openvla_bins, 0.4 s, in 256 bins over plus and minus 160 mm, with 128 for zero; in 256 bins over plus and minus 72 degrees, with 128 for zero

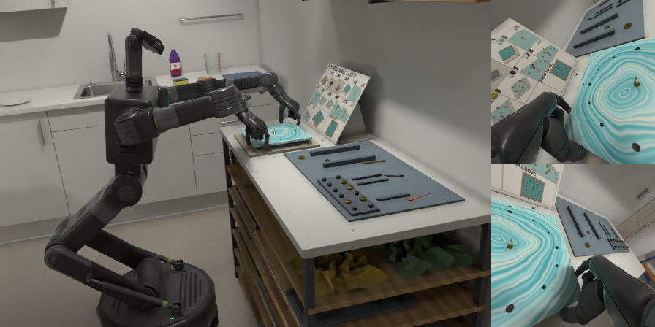R 48 -82 1906, 6 93 36, 85 14 -51, 41, tips 13 8 124, 13 85 124, 7 45 63, -10 43 56, -22 42 51. L 200 -178 2128, 7 93 36, -85 -14 51, 44, tips 12 -6 124, 13 -84 122, 6 -45 62, -10 -43 55, -22 -42 50. Base. Camera 645, -7 -93 -36

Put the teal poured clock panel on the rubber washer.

128 128 128 128 128 128 121 127 123 129 127 133 129 128 128 128 128 128 128 128 128 128 128 128 128 128 128 128 126 126 134 129 127 123 130 128 128 128 128 128 128 128 128 128 128 128 128
